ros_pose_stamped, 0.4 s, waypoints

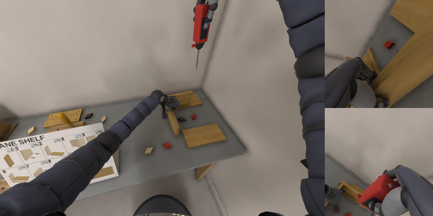R 618 -141 578, 0 0 -100, 95 30 0, 35, tips 17 25 124, 22 75 126, 6 75 125, -12 67 122, -28 71 109. L 661 -62 89, 37 9 -93, -24 97 0, 14, tips 15 -18 125, 21 -47 124, 4 -46 126, -13 -47 122, -27 -49 109. Base. Head 0 47. Camera 131 0 673, 68 0 -73, 0 -100 0
right_pose: {position: {x: 0.6176, y: -0.1407, z: 0.5783}, orientation: {x: 0.590, y: 0.807, z: 0.000, w: 0.001}}
right_gripper: {position: 0.0349}
right_thumb: {thumb_x: 0.0173, thumb_y: 0.0253, thumb_z: 0.1242}
right_index: {index_x: 0.0224, index_y: 0.0751, index_z: 0.1256}
right_middle: {middle_x: 0.0060, middle_y: 0.0752, middle_z: 0.1248}
right_ring: {ring_x: -0.0123, ring_y: 0.0675, ring_z: 0.1216}
right_little: {little_x: -0.0279, little_y: 0.0708, little_z: 0.1092}
left_pose: {position: {x: 0.6611, y: -0.0623, z: 0.0891}, orientation: {x: -0.117, y: 0.975, z: 0.021, w: 0.190}}
left_gripper: {position: 0.0137}
left_thumb: {thumb_x: 0.0145, thumb_y: -0.0177, thumb_z: 0.1246}
left_index: {index_x: 0.0208, index_y: -0.0466, index_z: 0.1244}
left_middle: {middle_x: 0.0036, middle_y: -0.0463, middle_z: 0.1255}
left_ring: {ring_x: -0.0125, ring_y: -0.0470, ring_z: 0.1218}
left_little: {little_x: -0.0274, little_y: -0.0491, little_z: 0.1094}
base: {forward: 0.0000, left: 0.0000, turn_left: 0.000}
head: {pan: 0.000, tilt: 0.821}

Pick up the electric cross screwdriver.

right_pose: {position: {x: 0.6168, y: -0.1406, z: 0.5792}, orientation: {x: 0.590, y: 0.807, z: 0.000, w: 0.001}}
right_gripper: {position: 0.0200}
right_thumb: {thumb_x: 0.0229, thumb_y: 0.0772, thumb_z: 0.0942}
right_index: {index_x: 0.0199, index_y: 0.0383, index_z: 0.1111}
right_middle: {middle_x: 0.0054, middle_y: 0.0552, middle_z: 0.1180}
right_ring: {ring_x: -0.0123, ring_y: 0.0673, ring_z: 0.1215}
right_little: {little_x: -0.0279, little_y: 0.0707, little_z: 0.1092}
left_pose: {position: {x: 0.6603, y: -0.0624, z: 0.0881}, orientation: {x: -0.120, y: 0.975, z: 0.020, w: 0.184}}
left_gripper: {position: 0.0125}
left_thumb: {thumb_x: 0.0146, thumb_y: -0.0187, thumb_z: 0.1246}
left_index: {index_x: 0.0208, index_y: -0.0456, index_z: 0.1244}
left_middle: {middle_x: 0.0036, middle_y: -0.0472, middle_z: 0.1255}
left_ring: {ring_x: -0.0124, ring_y: -0.0471, ring_z: 0.1217}
left_little: {little_x: -0.0275, little_y: -0.0487, little_z: 0.1094}
base: {forward: -0.0006, left: 0.0000, turn_left: 0.000}
